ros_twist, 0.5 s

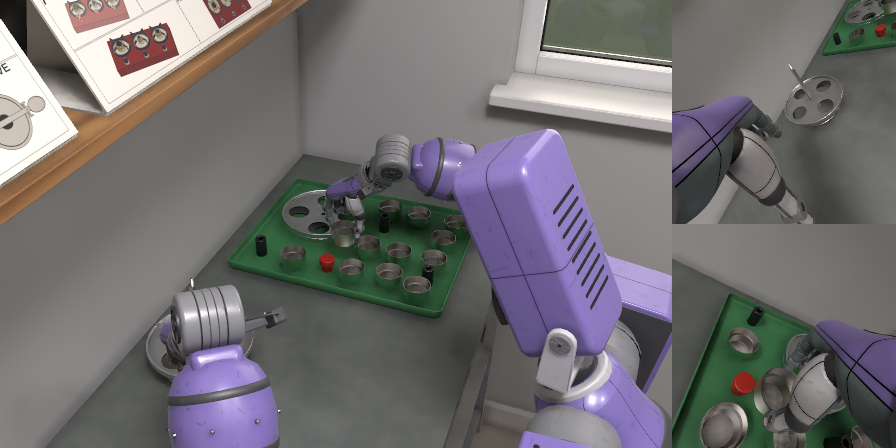R 608 -392 105, 0 -1 -100, 96 -26 1, 32, tips 15 14 125, 15 77 125, 6 45 63, -10 42 56. L 561 175 227, 0 0 -100, -82 57 0, 66, tips 15 9 124, 15 -101 125, 6 -44 74, -10 -40 66. Base. Camera 107 724 952, 35 -75 -57, -91 -42 0

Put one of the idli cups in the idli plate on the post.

right_twist: {linear: {x: 0.000, y: 0.000, z: 0.000}, angular: {x: 0.00, y: 0.00, z: 0.00}}
right_gripper: {position: 0.017}
right_thumb: {thumb_x: 0.000, thumb_y: 0.000, thumb_z: 0.000}
right_index: {index_x: 0.000, index_y: 0.000, index_z: 0.000}
right_middle: {middle_x: 0.000, middle_y: 0.000, middle_z: 0.000}
right_ring: {ring_x: 0.000, ring_y: 0.000, ring_z: 0.000}
left_twist: {linear: {x: 0.026, y: -0.104, z: 0.001}, angular: {x: 0.00, y: 0.00, z: -0.19}}
left_gripper: {position: 0.066}
left_thumb: {thumb_x: 0.000, thumb_y: 0.000, thumb_z: 0.000}
left_index: {index_x: 0.000, index_y: 0.000, index_z: 0.000}
left_middle: {middle_x: 0.000, middle_y: 0.000, middle_z: 0.000}
left_ring: {ring_x: 0.000, ring_y: 0.000, ring_z: 0.000}
cmd_vel: {linear: {x: 0.002, y: -0.002}, angular: {z: 0.191}}
